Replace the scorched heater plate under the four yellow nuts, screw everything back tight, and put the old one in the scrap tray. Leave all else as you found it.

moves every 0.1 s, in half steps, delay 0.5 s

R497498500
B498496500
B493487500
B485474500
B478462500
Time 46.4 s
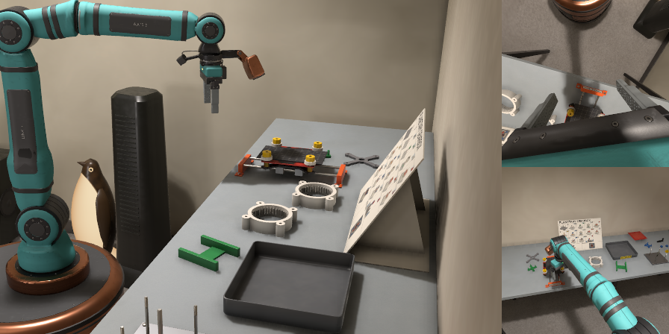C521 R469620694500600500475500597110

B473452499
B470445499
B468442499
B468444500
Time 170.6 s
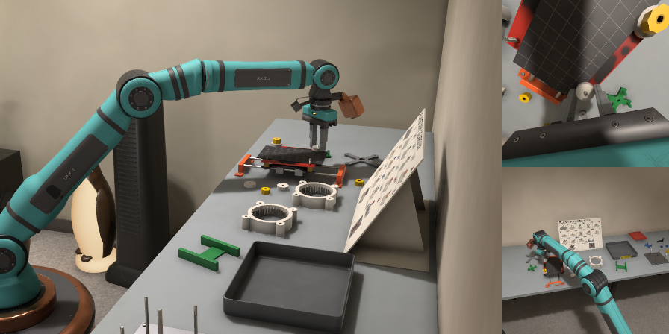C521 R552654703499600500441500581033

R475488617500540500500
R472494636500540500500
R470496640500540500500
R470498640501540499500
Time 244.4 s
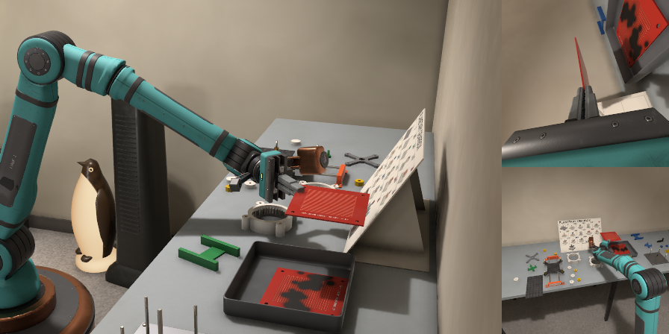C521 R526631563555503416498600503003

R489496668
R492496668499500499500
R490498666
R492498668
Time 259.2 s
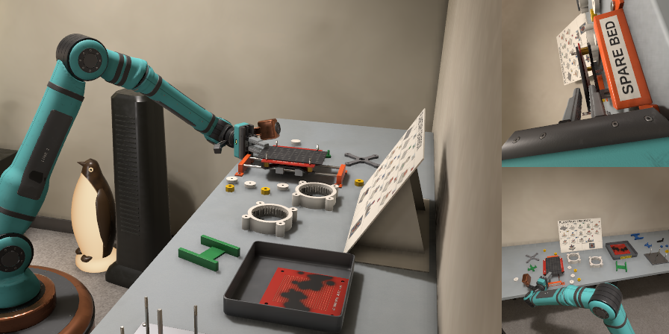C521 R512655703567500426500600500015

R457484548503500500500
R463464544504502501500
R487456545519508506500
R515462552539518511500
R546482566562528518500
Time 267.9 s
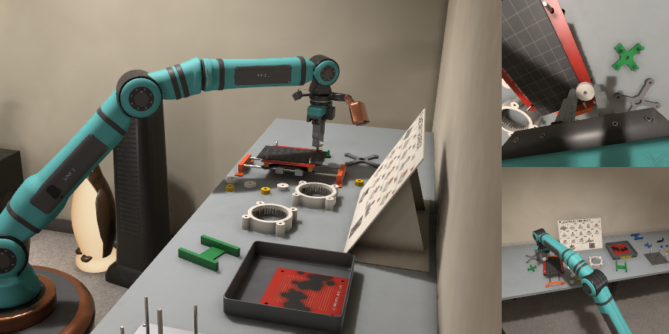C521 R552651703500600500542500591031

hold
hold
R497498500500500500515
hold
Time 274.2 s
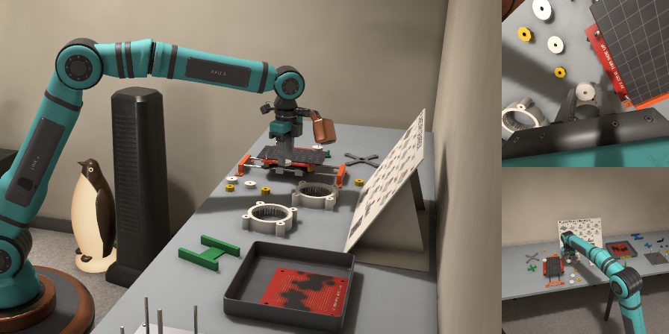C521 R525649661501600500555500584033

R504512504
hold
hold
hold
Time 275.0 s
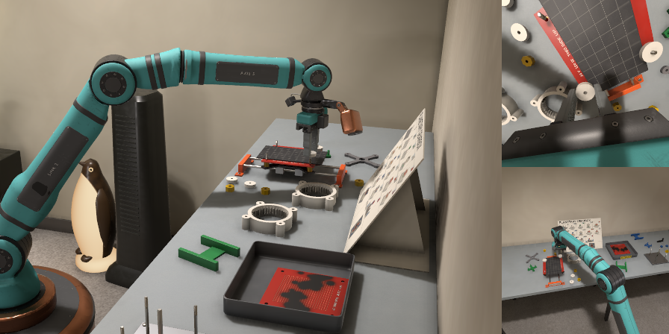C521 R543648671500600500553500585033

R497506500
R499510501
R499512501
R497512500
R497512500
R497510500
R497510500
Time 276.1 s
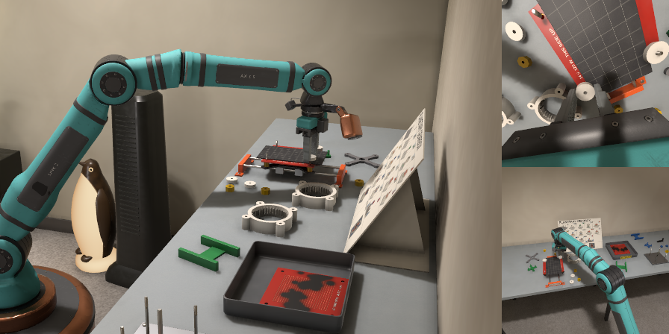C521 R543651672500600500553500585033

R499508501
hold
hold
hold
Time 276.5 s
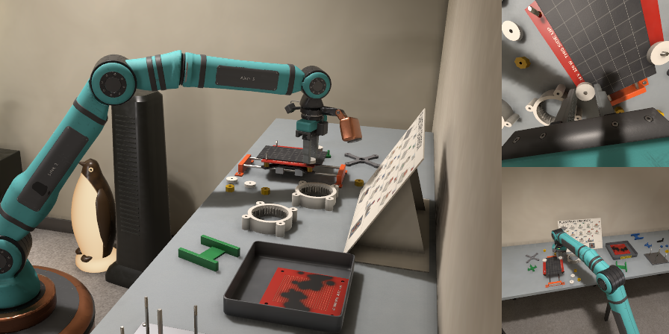C521 R543653672500600500553500585033

R497498500500500500513
hold
hold
hold
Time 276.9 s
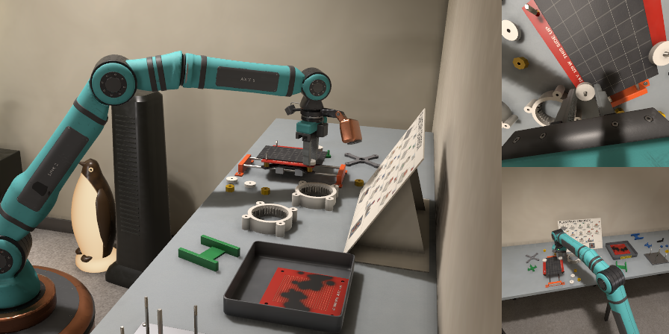C521 R543654672500600500553500585033

R496484499
R493464499
R473448494
R439446490
R400458482
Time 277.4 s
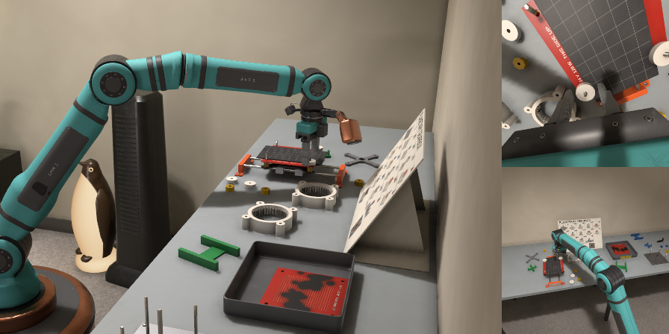C521 R543654672500600500553500585046

R370474477
R354488474
R349496474
R357508476
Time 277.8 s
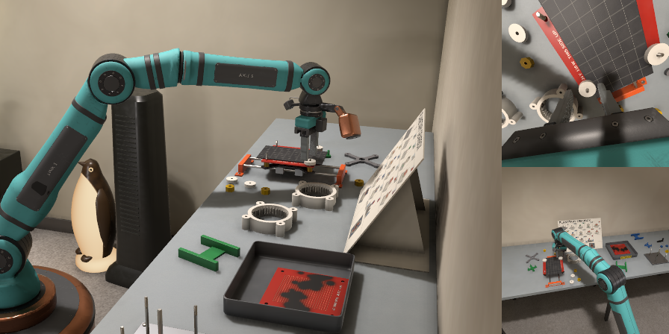C521 R541649671500600500553500585046

R377526481
R411554485
R450582493
R480590495
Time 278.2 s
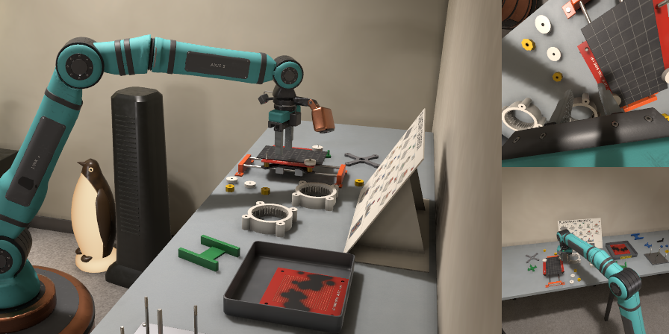C521 R520645667501600500553500585046

R494576500
R497548500
R497522500
hold
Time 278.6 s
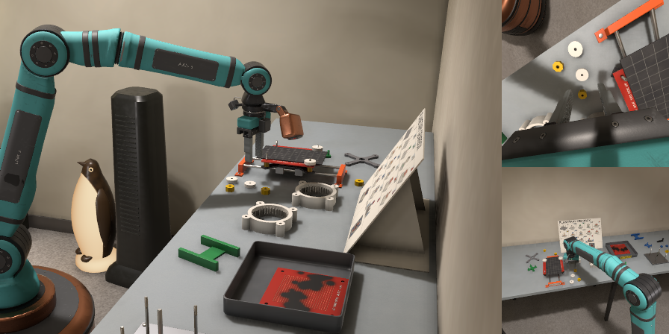C521 R500651664501600500553500585046

hold
hold
R497502500
R499510499
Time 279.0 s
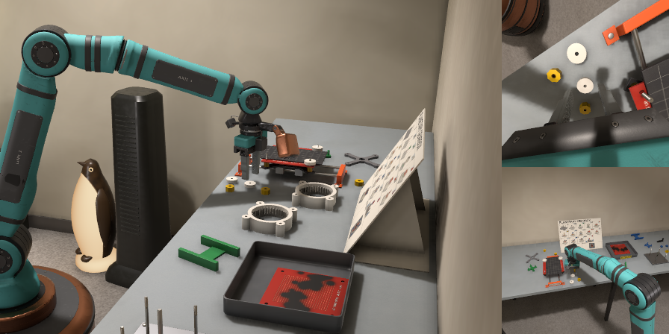C521 R499663664500600500553500585046

R499520499
R500524500
R499522501
R499516501
R497508500
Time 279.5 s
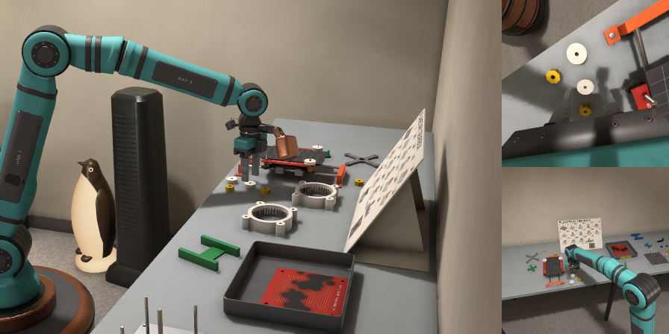C521 R499664664500600500553500585046

hold
hold
R497498500500500500482
hold
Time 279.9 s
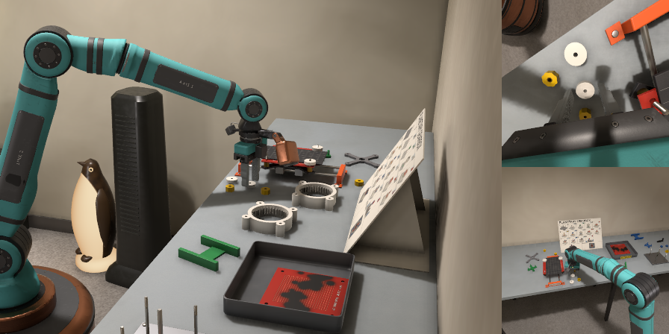C521 R499669664500600500553500585046

hold
hold
hold
R500498500500500500496
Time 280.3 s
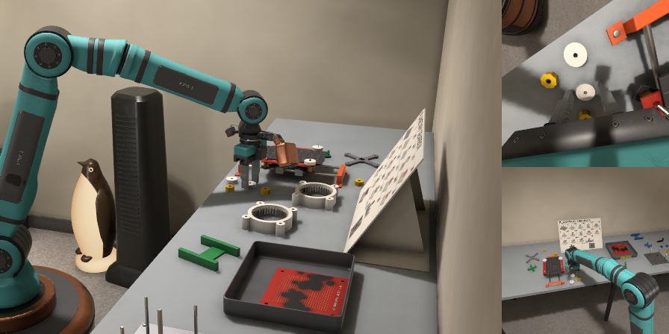C521 R499669664500600500553500585045

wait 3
R497480500
R497458500
R497420500
R499394501500498500500
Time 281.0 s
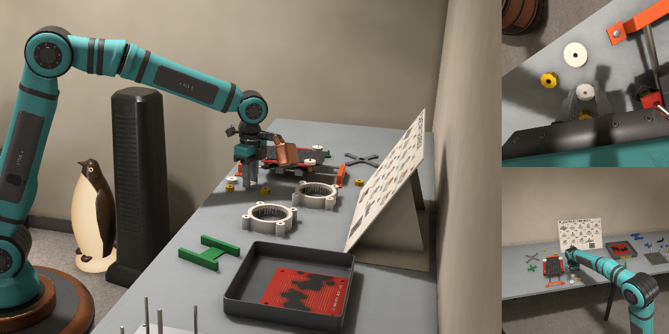C521 R499669664500600500553500585031

R506382511500494500500
R517390526500492500500
R540422557500490500500
R558458582500492500500
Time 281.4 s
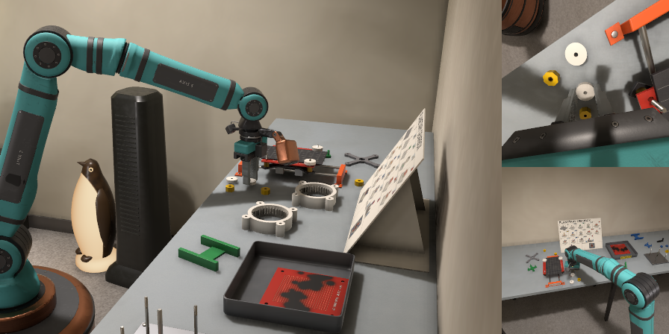C521 R499666664500600500553500585031

R560492586501494501500
R550512572501496501500
R529516542
R512516519501498499500
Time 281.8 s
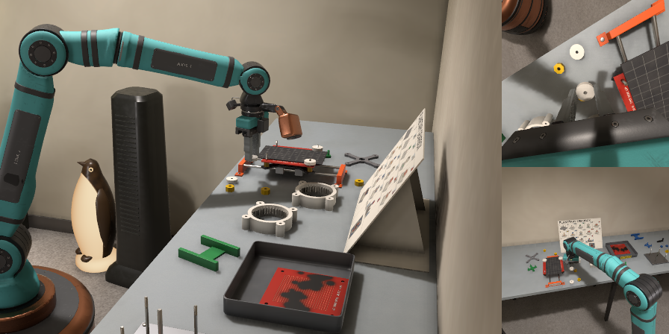C521 R501647666500600500550500587031

hold
hold
hold
hold
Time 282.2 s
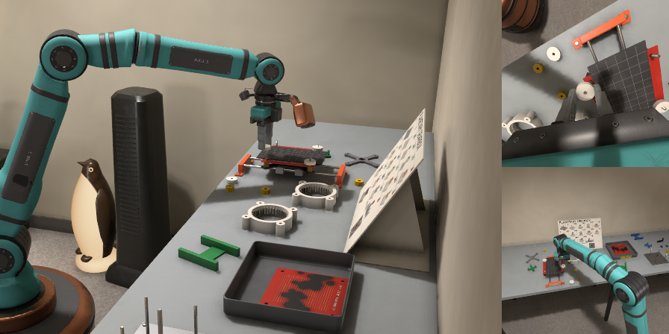C521 R510646679499600500547501588031

R497500500
hold
R497504500
R497506500
R497510500
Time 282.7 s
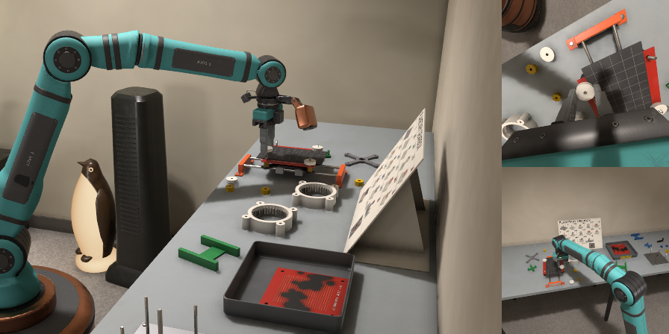C521 R511648681500600500546500589031

R499510499
R499512499
R497516500
R497512500
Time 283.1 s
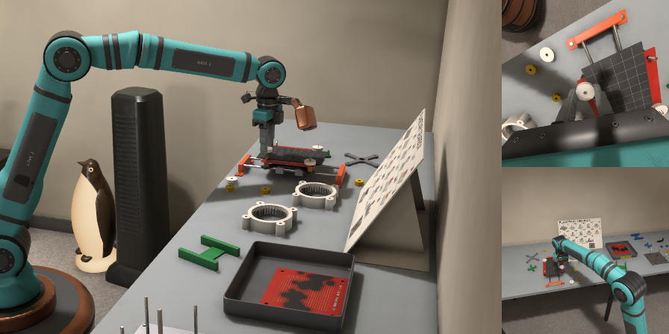C521 R511648681500600500546500589031

R497510500
R497510500
R497512500
R497510500
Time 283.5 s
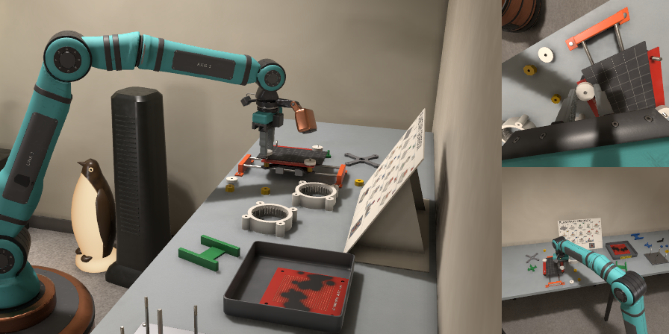C521 R511651680500600500546500589031

hold
hold
R499508499
R497508497
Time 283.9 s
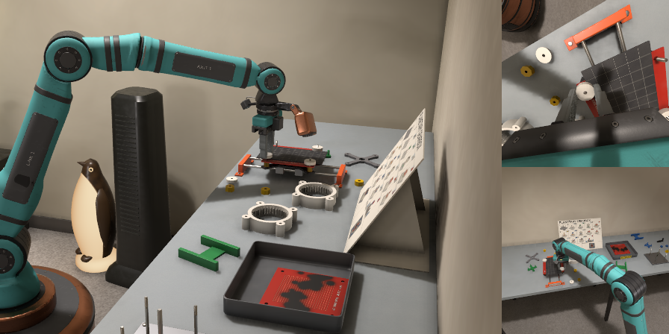C521 R511653681500600500546500589031

R500508497
hold
R501508499
R501508501
R500508503
R497504503
R494498503
hold
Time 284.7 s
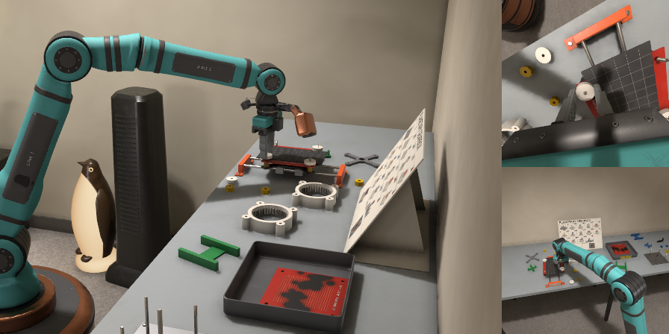C521 R511653680500600500546500589031

R494498500
R494498497
R496498499
R497498500
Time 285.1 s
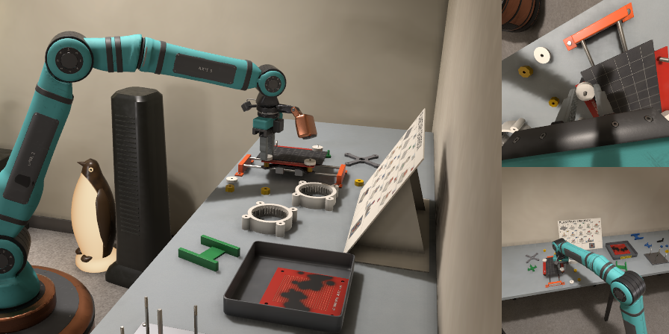C521 R511654681500600500546500589031

hold
hold
R497498500
hold
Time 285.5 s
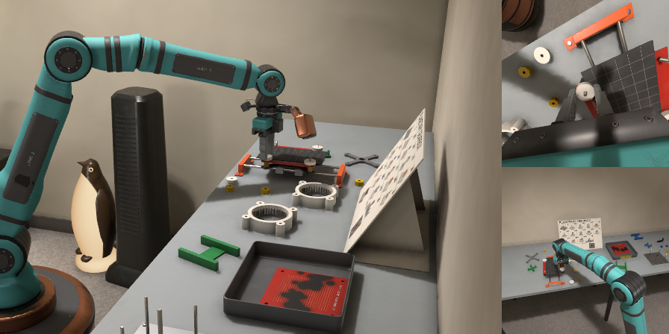C521 R511654681500600500546500589031

hold
hold
R497498500500500500515
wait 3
R499488499
R496470499
R483454495
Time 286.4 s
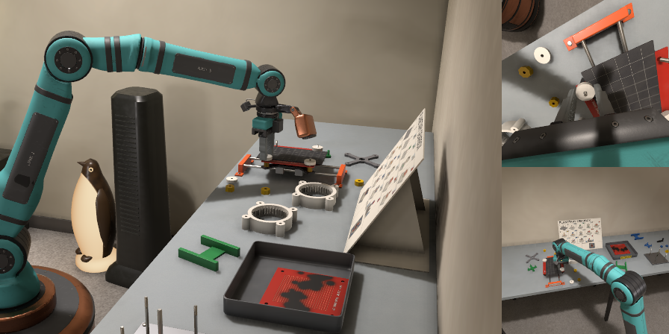C521 R511654680500600500546500589043

R454446485
R421454474500502500500
R392472464
R382494464
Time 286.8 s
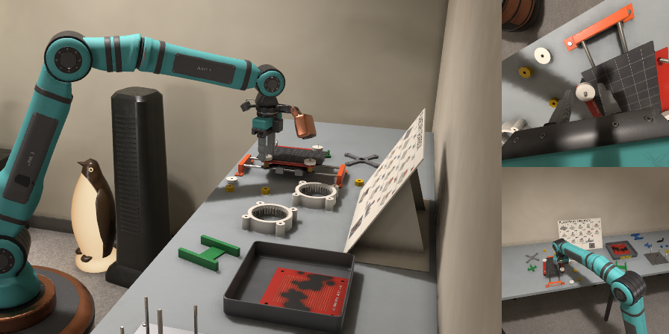C521 R511654680500600500546500589046

R395526467
R422556476
R458580487
R481586494
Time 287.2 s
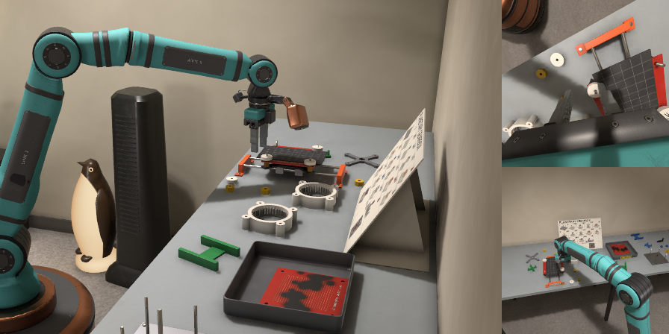C521 R503646678500600500547500588046

R496574499
R497550500
R497524500
hold
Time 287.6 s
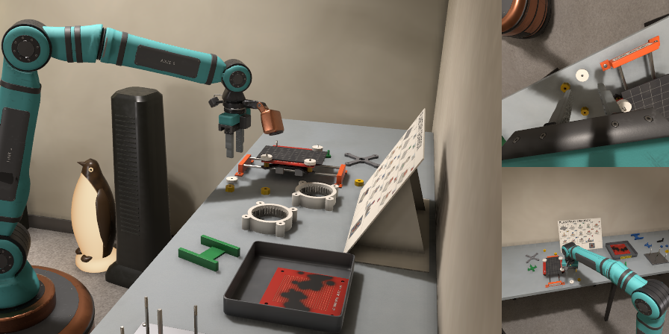C521 R486651672500600500547500588046

hold
hold
R500504500
R500510500
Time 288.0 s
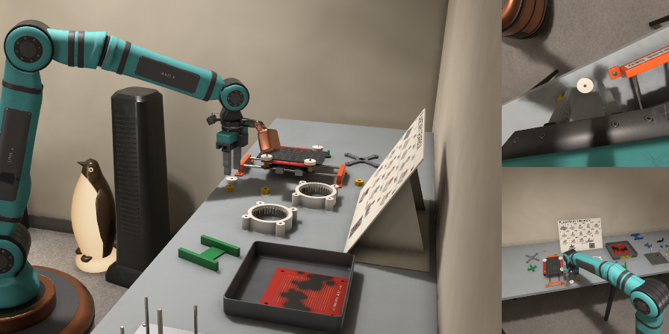C521 R485663672500600500547500588046

R499520499500502500500
R497524500
R497524500
R497518500
hold
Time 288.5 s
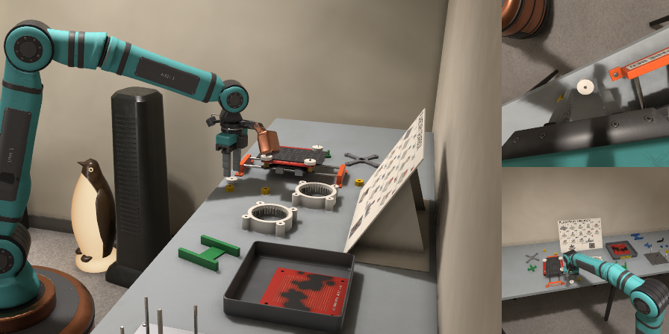C521 R485664672500600500547500588046

hold
hold
R500498500500500500482
hold
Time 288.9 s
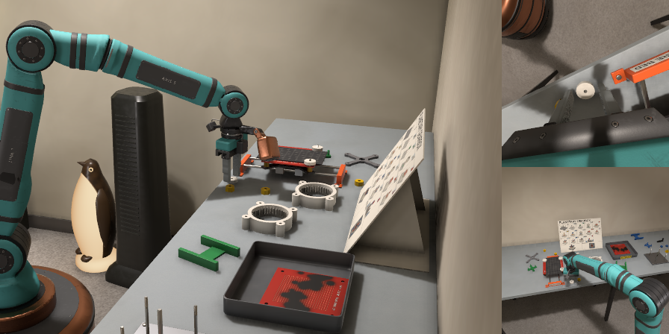C521 R485669672500600500548500588046

hold
hold
hold
R497498500500500500496
hold
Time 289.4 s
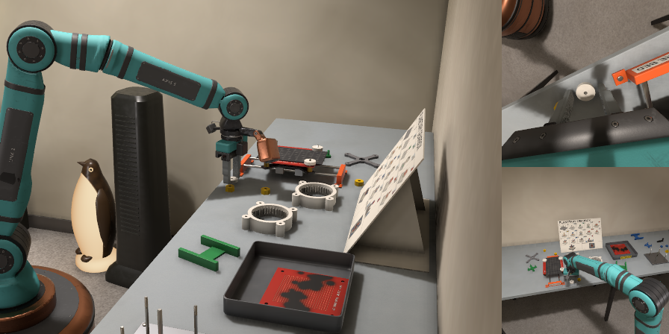C521 R485669672500600500548500588040

hold
R497480500
R499460499
R499426499501498499500
R500402500500496500500
R506388508500494500500
R515390519500494500500
R538420545500492500500
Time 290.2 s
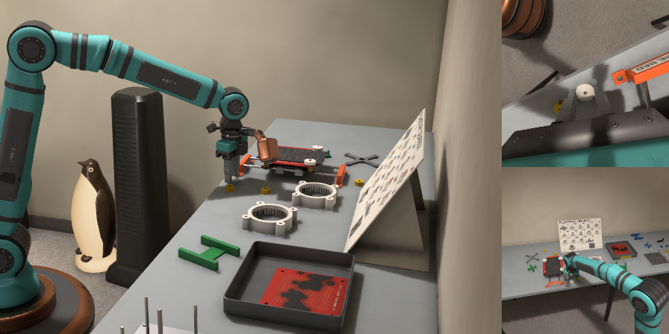C521 R485668672500600500548500588031

R559452569500492500500
R577482591500492500500
R586494602500492500500
R589496607501492499500
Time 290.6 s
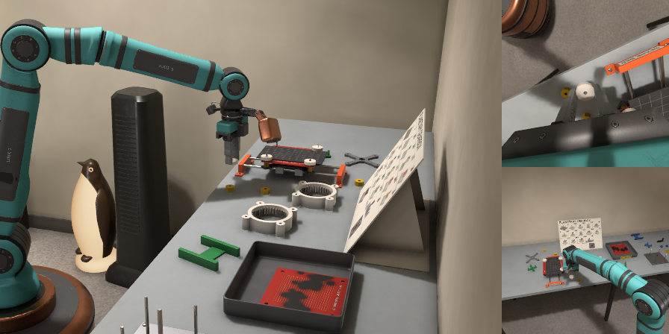C521 R486653673500600500546500589031

R589498607501490499500
R589498604501490499500
R586500599500492500500
R569506581500494500500
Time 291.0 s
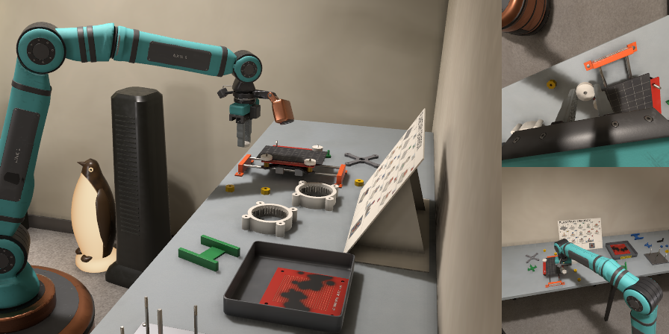C521 R496644684500600500542500591031

R551514560
R526516531
R511514512
hold
